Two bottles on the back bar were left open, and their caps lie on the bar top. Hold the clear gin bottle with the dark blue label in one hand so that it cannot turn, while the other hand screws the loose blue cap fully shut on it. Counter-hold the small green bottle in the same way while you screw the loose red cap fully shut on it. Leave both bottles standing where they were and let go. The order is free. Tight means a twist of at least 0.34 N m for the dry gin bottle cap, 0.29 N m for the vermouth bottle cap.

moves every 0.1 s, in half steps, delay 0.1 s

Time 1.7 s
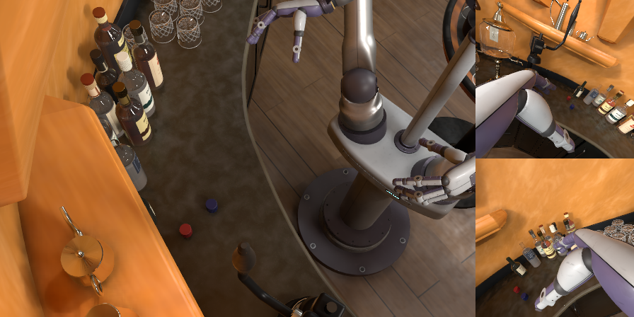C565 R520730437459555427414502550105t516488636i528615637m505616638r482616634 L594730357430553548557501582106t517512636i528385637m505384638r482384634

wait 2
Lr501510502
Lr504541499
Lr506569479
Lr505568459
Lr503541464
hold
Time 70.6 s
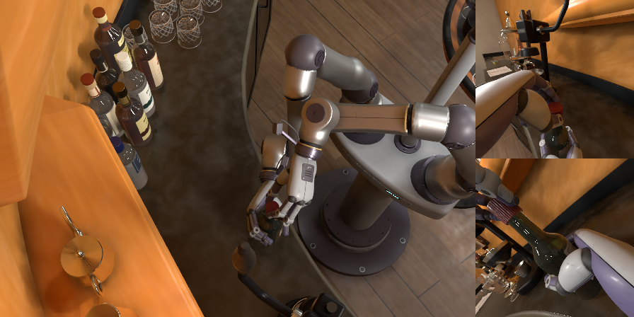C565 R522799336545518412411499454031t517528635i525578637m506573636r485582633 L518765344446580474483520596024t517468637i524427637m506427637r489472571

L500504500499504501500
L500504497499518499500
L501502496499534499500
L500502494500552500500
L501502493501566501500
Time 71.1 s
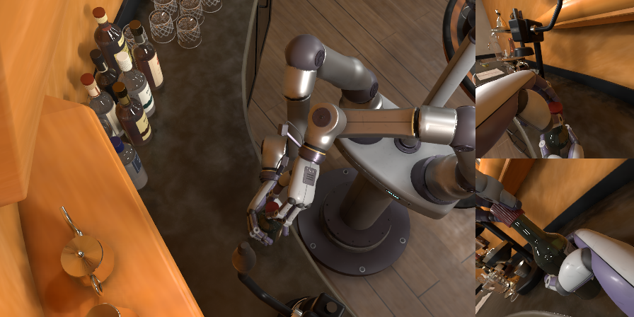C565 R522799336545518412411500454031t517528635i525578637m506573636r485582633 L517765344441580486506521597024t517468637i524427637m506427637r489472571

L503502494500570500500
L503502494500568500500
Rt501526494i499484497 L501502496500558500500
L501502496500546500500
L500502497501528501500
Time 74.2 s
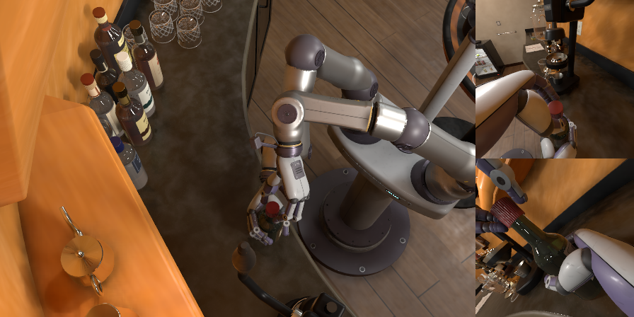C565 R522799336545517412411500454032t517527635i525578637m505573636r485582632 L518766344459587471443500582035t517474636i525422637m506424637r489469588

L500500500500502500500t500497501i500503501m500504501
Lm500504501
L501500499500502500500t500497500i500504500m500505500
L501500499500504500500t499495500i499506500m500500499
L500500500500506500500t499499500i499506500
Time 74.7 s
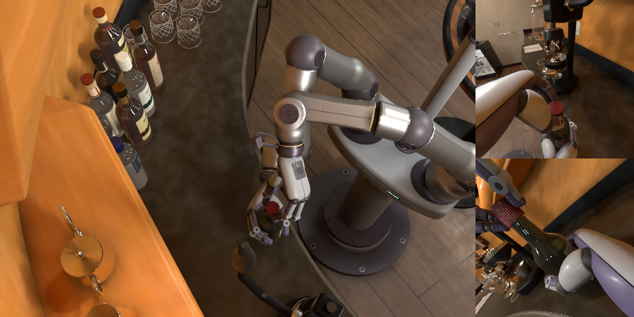C565 R522799336545517412411500454032t517527635i525578637m506573636r485582632 L518766344458587472445500584029t517472637i524427638m505427638r489469588

L499500499500516500500i500505500
L500500497500532500500t500494498i500502499m500503499
L501500496501548501500t501480495i499508497m500510497r500501497
L504500496503562500500t503469489i499514495m500516494r500502495
L504500496501568499500t503465486i499517494m500518492
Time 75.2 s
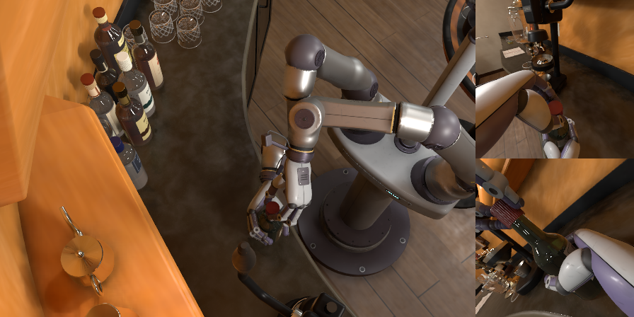C565 R522799336545517412411500454032t517527635i525578637m505573636r485582632 L518766344451587488477500597024t518470637i524430637m506428637r489470585

Ri500484497r500495499 L501500496500568500500r500501495
L501500496501568501500t502467487r500501495
L501500496503570500500r500501495
L500500494503570500500r500501495
R499502501 L500500494503568500500t501467487r500501495
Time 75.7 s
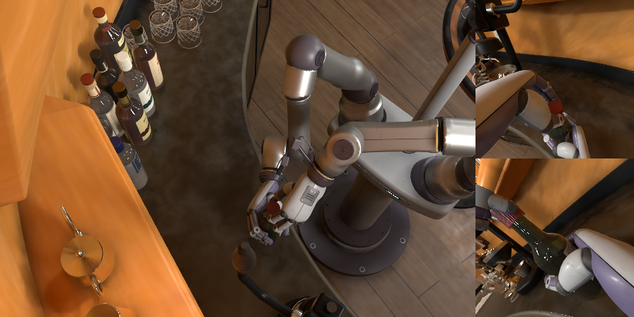C565 R522799336545518412411500455032t517527635i525578637m506573636r485582632 L518766344455587520541500591023t518469637i524430637m505428637r489472578

L500500494503564500500r500501495
L498502496501560501500r500500495
L498502496501558501500
L497502495501560499500
L496502499501560499500
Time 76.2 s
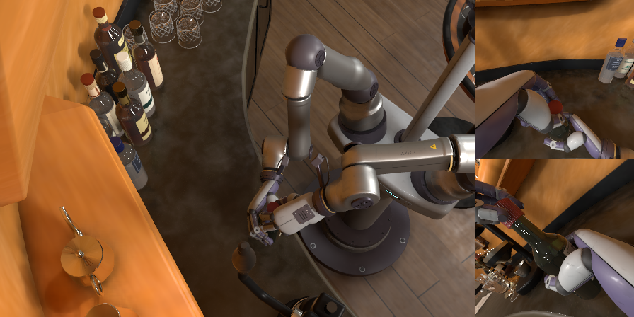C565 R522799336545518412411500455032t517527635i525578637m505573636r485582632 L518766344473587541583500555023t518469637i524430637m506428637r489472571

L494502500503566500500
L494500500503568500500
L496500499503558500500
L497500500503544500500
L500500500503524500500
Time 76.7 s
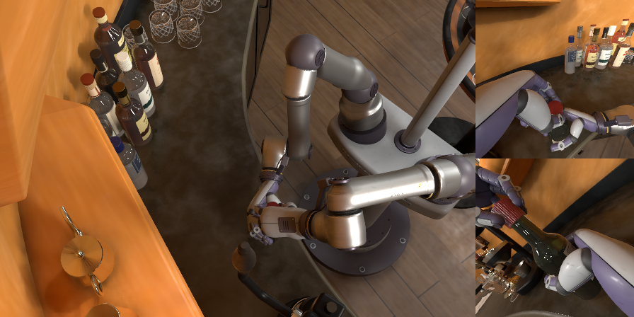C565 R522799336545518412411500455032t517527635i525578637m505573636r485582632 L518766344497587549600500506023t518469637i524431637m505428637r489472571

hold
L501500499501502499500
hold
hold
L500500500500500500500t500476492i499511496m500513495
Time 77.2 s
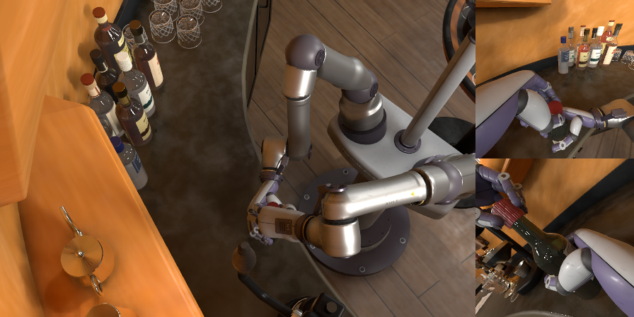C565 R522799336545518412411500455032t517527635i525578637m505573636r485582632 L518766344499587550600500502023t518469637i524431637m505427637r489472571

L500500500500498500500t500493498i500503499m500504499
Lt500501500i500499500m500499500
L500500500500492500500t500501500i500499500m500499500
L501500499500474500500t500501500i500498500m500498500
L504500498500454497500t500501500i500498500m500498500
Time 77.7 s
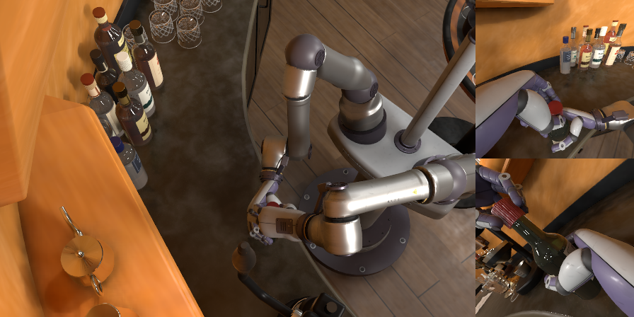C565 R522799336545518412411500454032t517527635i525578637m505573636r485582632 L518767344492586550599500517029t517472637i524427638m505425638r489472571

L506500500499442499500t500506500i501493500m500494500r500500504
L506500503497438500500t500507500i501492500m500494500r500499510
L506500503499436501500t499505500m500496500r500499510
L504500504499438501500i500498500m500499500r500498510
Ri500484496m500492497r499495499 L503498505497442500500t499500500r500498508
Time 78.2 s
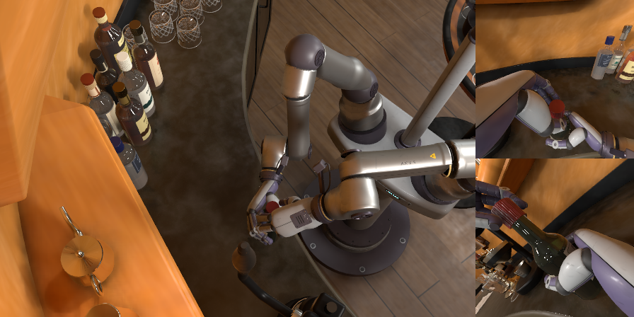C565 R522799336545517412411500454032t517527635i525578637m505573636r485582632 L519767343469587539577499564042t517478637i525419638m506419638r489471582

L502498507497444500500
L500500506499438501500t500499500r500499503
Ri500485497r499495499 L500500506499432501500
Ri500485497r499495499 L500498506499426501500
Ri500485497r499495499 L500498506497416500500
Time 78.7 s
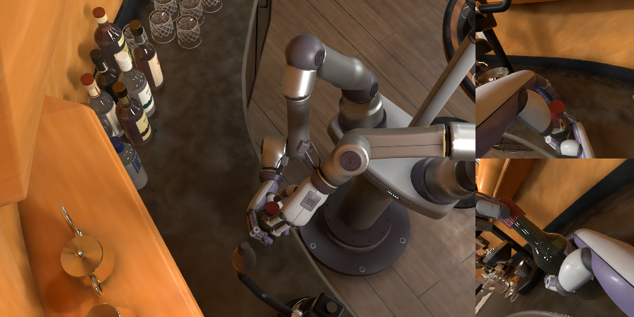C565 R522799336545518412411500454031t517527635i525577637m505573636r485582632 L519766344452587514527499596041t516477637i525420638m506419638r489470588

Ri500485497r499495499 L497500506499410499500
Ri500485497r499495499 L496500507499408499500
Ri500485497r499495499 L496502507499414499500
Ri500485497r499495499 L496504507499428499500
Ri500485497r499495499 L497504506499450499500
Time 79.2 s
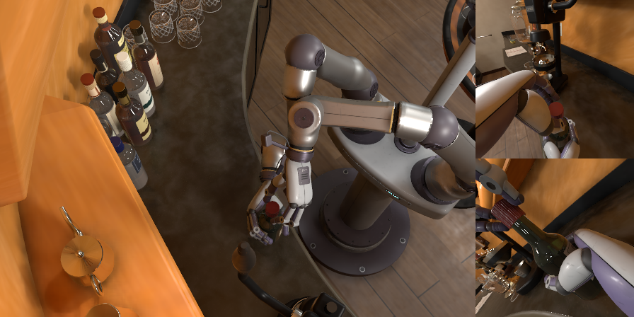C565 R522799336545518412411500454031t517527635i525577637m506573636r485582632 L518766344457586473448500585041t516477637i525420638m506419638r489470588

Ri500485497r499495499 L500506503501476499500
Ri500485497r499495499 L501504501501494499500
Ri500485497r499495499
Ri500485497r499495499
Ri500485497r499495499
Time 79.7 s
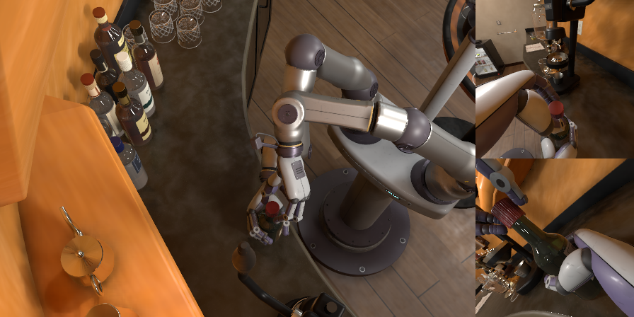C565 R522799336545518412411500454031t517527635i525577637m506573636r485582632 L518766344459587471442500582041t516477637i525420638m506419638r489470588

Ri500485497r499495499 Lt500498500i500502500m500502500
Ri500485497r499495499 Lt500495500i500504500m500505500
Ri500485497r499495499 L500500500500502500500i500504500
Ri500485497r499495499 Lt500495500i500504500m500505500
Ri500485497r499495499 L500500500500502500500t500496500i500504500m500505500
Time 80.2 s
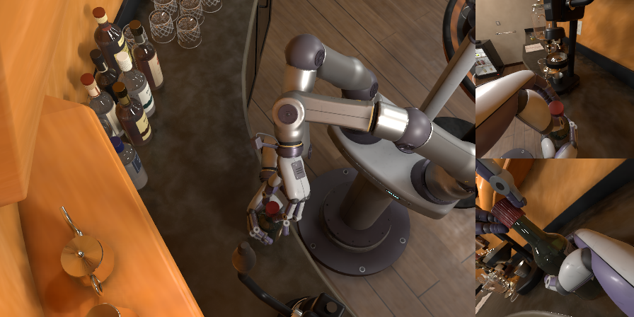C565 R522799336545518412411500454031t517527635i525577637m506573636r485582632 L518766344459587472443500582032t517473637i525424638m505424638r489470588

Ri500485497r499495499 L500500500500504500500t500501500i500504500m500505500
Ri500485497r499495499 Li500504500m500505500
Ri500485497r499495499 L500500500500502500500i500504500m500499500
Ri500485497r499495499 L500500500500506500500i500505500
Ri500485497r499495499 L500500497500520500500t500494499i500502500m500504499
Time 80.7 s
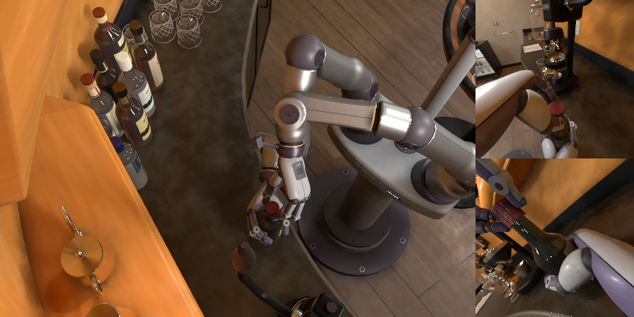C565 R522799336545518412411500454031t517527635i525577637m506573636r485582632 L518766344458587473446500584030t517474637i524429638m506426638r489470588

Ri500485497r499495499 L500500497500534500500t501482496i499507498m500510497r500501496
Ri500485497r499495499 L501500496501550501500t501481495i499508497m500511496r500502495
Ri500485497r499495499 L503500494501562501500t501480495i499509497m500510496r500501495
Ri500485497r499495499 L503500494500566500500t501478493i499511496m500512495r500501495
Ri500485497r499495499 L501500496501568499500t501474492i499512496m500513495r500501495
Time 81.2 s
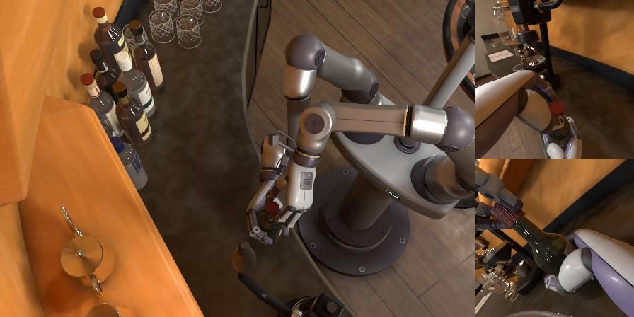C565 R522799336545518412411500454031t517527635i525577637m506573636r485582632 L518767344450587495491501600025t518471637i524431638m505429638r489471582

Ri500485497r499495499 L501500493503570500500t501471490i499514495m500515494r500501495
Ri500485497r499495499 L501500493501570501500t502468489i499515495m500517493r500501495
Ri500485497r499495499 L500500494503570500500t502467487i499516494m500517492r500501495
Ri500485497r499495499 L497502495503566500500r500500495
Ri500485497r499495499 L497502492501564501500r500500496
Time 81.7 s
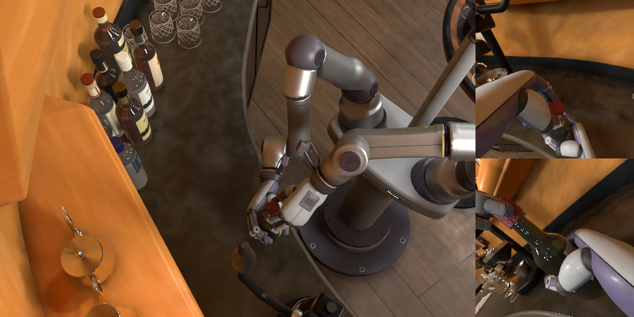C565 R522799336545518412411500455031t517527635i525577637m505573636r485582632 L518767344458587526553500585024t518470637i524431637m505429637r489473574

Ri500485497r499495499 L498500493500560500500
Ri500485497r499496500 L497502495501558499500
Ri500485497r499496500 L496502496501558499500
Ri500485497r499495499 L494502497503560500500
Ri500485497r499495499 L493502499503566500500t500467488r500500499
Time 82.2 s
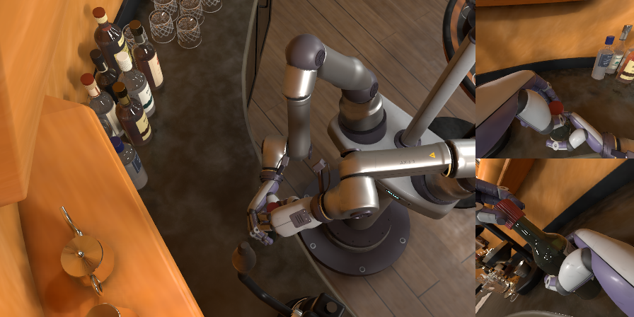C565 R522799336545518412411500455031t517527635i525577637m505573636r485582633 L518767343478587544590500545024t519471637i524431637m506430637r489473571

Ri500485497r499495499 L493500499503566500500
Ri500485497r499496499 L496500499503558500500
Ri500485497r499496499 L496500499503544500500
Ri500485497r499496499 L500500500503522500500
Ri500485497r499495500 L500500500
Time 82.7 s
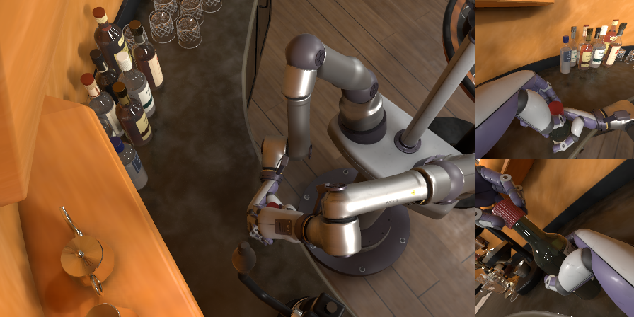C565 R522799336545518412411500454031t517527635i525577637m505573636r485582632 L518767343499587550600500502024t518471637i524431637m506430637r489473571

Ri500485497r499496500 Lt499468488i499515495m500516493
Ri500485497r499495500 L500500500t498475491i499511496m500512495r500500499
Ri500485497r499495499 Lt498484496i500507498m500507497
Ri500485497r499495499 Lt500496499i500502499m500502499r500500501
Ri500485497r499495499 L501500499499498499500t501500500i500499500m500499500r500500501
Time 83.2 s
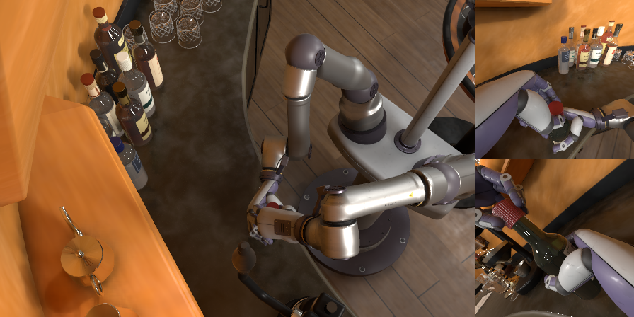C565 R522799336545518412411500454031t517527635i525577637m505572636r485582633 L518767344499586550600500502026t517472637i524430637m506429637r489473570

Rt500527493i500485497r499495499 L500500500499496499500t501501500i500499500
Ri500485497r499495499 L500500500500490500500t500501500i500499500m500499500
Ri500485497r499495499 L503500500500470500500t500502500i500498500m500498500
Ri500485497r499495499 L506500500500452500500t499506500i501493500m500493500r500500504
Ri500485497r499495499 L506500500500442500500i501492500r500499510
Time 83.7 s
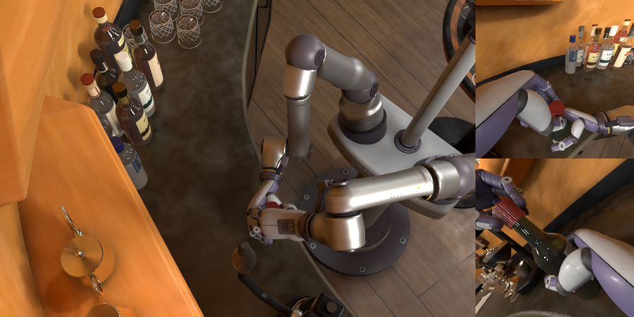C565 R522799336545518412411500454031t516527635i525577637m505572636r485582633 L518767343486586548596499529037t518477637i525424638m506423638r489473573

Ri500485497r499495499 L506502503497434500500t499503500r500499510
Ri500485497r499495499 L506500503497436500500t499500500r500498510
Ri500485497r499495499 L503498505497440500500t499499500m500499500r500498508
Ri500485497r499495499 L503498505497444500500r500498506
Rt501527493i500485497r499495499 L503498508499444501500
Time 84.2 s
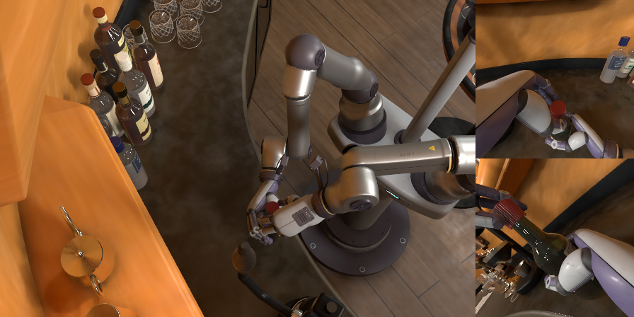C565 R522799336545517412411500454031t516527635i525577637m505573636r485582633 L518767343465587535569499572042t517478637i525420638m506420638r489470587

Ri500485497r499495499 L502500507499438501500
Ri500485497r499495499 L500502506499432501500
Ri500485497r499495499 L500500506499426501500
Ri500485497r499495499 L499500507499416501500
Ri500485497r499495499 L499498507499410499500
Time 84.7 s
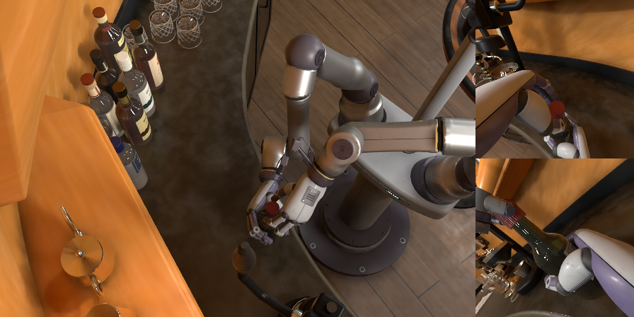C565 R522799336545518412411500454031t516527635i525577637m505573636r485582632 L518766343449586501501500600042t517478637i525420638m505420638r489470588

Ri500485497r498495499 L498500509499408499500
Ri500485497r498495499 L498502509499416499500
Ri500485497r498495499 L498504509499430499500
Ri500485497r498495499 L499506507500452497500
Ri500485497r498495499 L500506503501478499500
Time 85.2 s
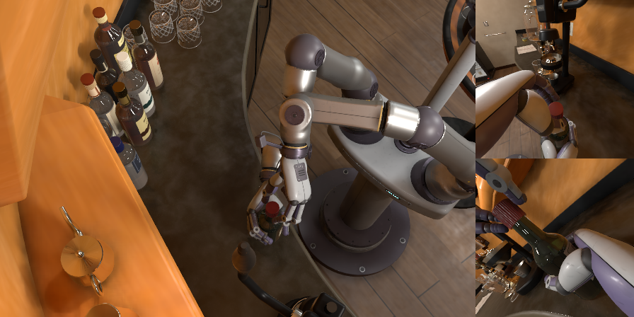C565 R522799336545517412411500455031t516527635i525577637m505573636r485582632 L518766344459586471443500582042t517478637i525420638m506420638r489470588

Ri500485497r498495499
Ri500485497r498495499
Rt502527493i500485497r498495499
Ri500485497r498495499
Ri500486497r498495499 Lt500497500i500502500m500502500
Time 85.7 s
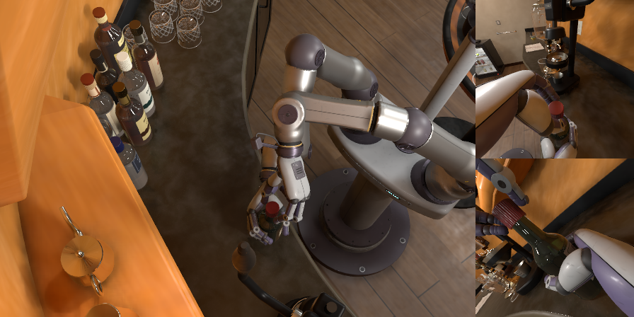C565 R522799336545517412411500455031t516527635i525577637m505573636r485582632 L518767344459586471443500582042t517478637i525420638m506420638r489470588

Ri500486497r498495499 Lt500494500i500504500m500505500
Ri500485497r498495499 L500500500500502500500
Ri500486497r498495499 Lt500495500i500504500m500505500
Ri500486497r498496499 L500500500500502500500t500499500i500504500m500505500
Ri500486497r498496499 Lt500501500i500504500m500505500
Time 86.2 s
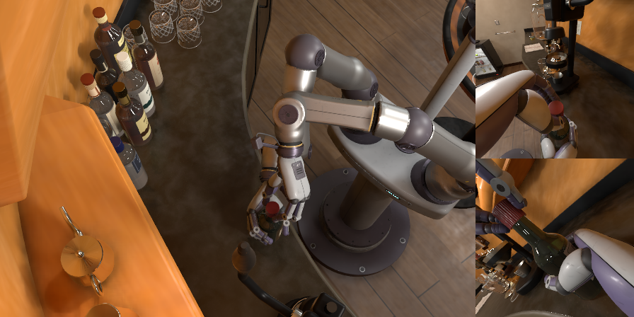C565 R522799336545517412411500454031t517527635i525577637m506572636r485582632 L518767344458586472444500583030t517472637i525426638m505426638r489470588

Ri501486498r498495499 L500500500500502500500i500504500m500499500
Ri501486498r498496500 L500500500500504500500i500504501m500499500
Ri501486497r498496500 L500500500500508500500i500504500
Ri500485497r498495500 L500500497500520500500t501487497i500504498m500507498r500500498
Ri500485497r498495499 L501500496500536500500t501479494i499508496m500511496r500502495
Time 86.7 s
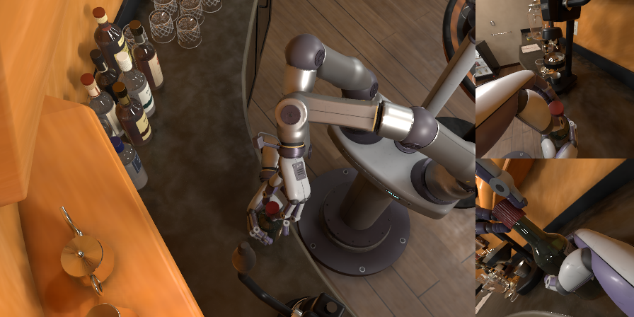C565 R522799336545517412411500454031t517527635i525577637m506573636r485582633 L518767344456586475451500587027t517472637i524429638m506427638r489470587

Ri501486497r498495499 L501500496501552499500t501481495i499507497
Ri501486497r498495499 L503498494501562499500t501480494i499508498m500510496r500501495
Ri501485497r498495499 L504498493501568501500t501477493i499510497m500512495r500501495
Ri501486497m500492497r498495499 L503500494501568501500t501473491i499511496m500513494r500501495
Ri501486497r498495499 L501500493501568501500t501470490i499513496m500515494r500501495
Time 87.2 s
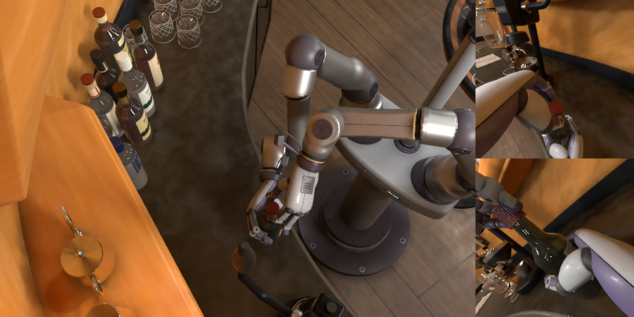C565 R522799336545518412411500454031t517527635i525577637m506572636r485582632 L518767344450587502505500600024t518470636i524431637m506429637r489472579

Ri501486498r498496499 L500500494503570500500t502467488i499514495m500516493r500501495
Ri501486498r498496499 L500500494503570500500r500501495
Ri501486497r498496499 L498500493501568501500r500500495
Ri501485497r498496500 L498500493500562500500m500517493
Ri501485497r498496500 L497500492500558500500
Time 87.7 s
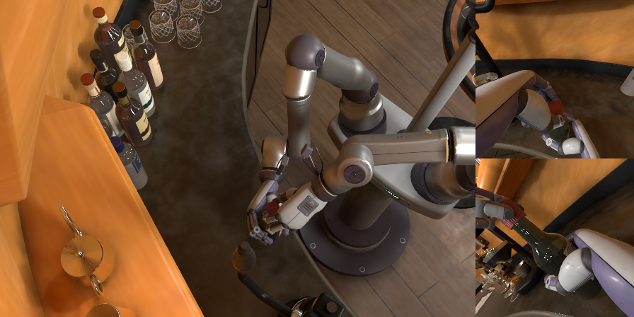C565 R522799336545518412411500455031t517527635i525577637m505572636r485582632 L518767344462587531563500578024t518470637i524431637m506429637r489473572

Ri501486497r498496500 L495502493503558500500
Ri501485497r498495499 L496502496503558500500
Ri501485497r498495499 L494502497503560500500
Ri501485497r498495499 L493500499501564499500t500468487m500516493r500500499
Ri501485497r498496499 L493500499501566501500
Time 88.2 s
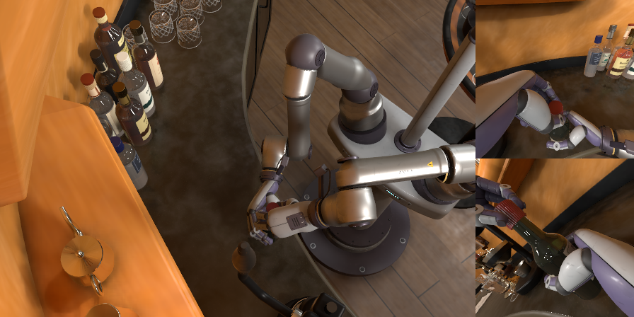C565 R522799336545518412411500455031t517527635i525577637m505572636r485582632 L518767343484587547594499533024t518470637i524431637m505429637r489472571

Ri501485497r498496499 L494500500501556501500
Ri501485497r498496499 L496500499503542500500
Rt500526493i501485497r498496500 L497500500503522500500
Ri501485497r498496500 L500500497
Ri501485497r498496500
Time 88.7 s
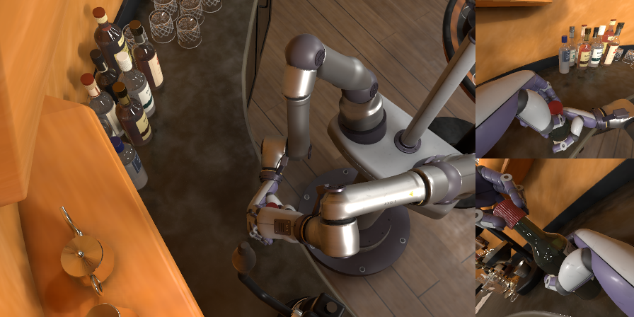C565 R522799336545518412411500454031t517527635i525578637m506572636r485582633 L517767344499587550600500502024t518470636i524431637m505429637r489472570

Ri501485497r498496499
Ri501485497r498495499 Lt500478493i499509497m500511495
Ri501485497r498495499 Lt500495499i500502499m500503499
Ri501485497r498496499 L500500500500498500500t500501500i500499500m500499500
Ri501485497r498496499 Lt500501500i500499500m500498500
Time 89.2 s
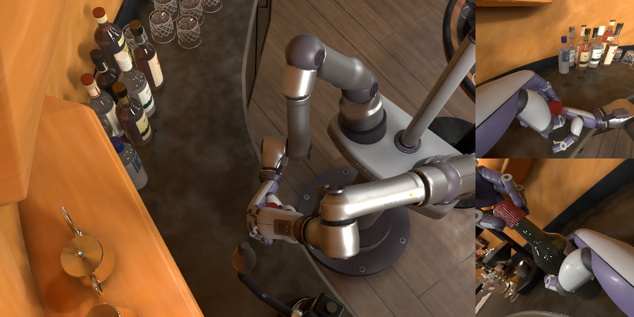C565 R522799336545518412411500454031t517527635i525578637m505572636r485582632 L517767344498587550600500503028t518472637i524429637m505427637r489472570

Ri501485497r498496499 L500500500500490500500t500501500i500498500m500498500
Ri501485497r498496500 L503500500501472499500t500501500i500498500m500497500
Ri501485497r498496500 L506498500500456500500t499505499i501493500m500494500r500500505
Ri501486497r498495499 L506500500499442499500t499505500i501493501r500499510
Ri501486497r498495499 L506500503499434499500t499504500r500499510
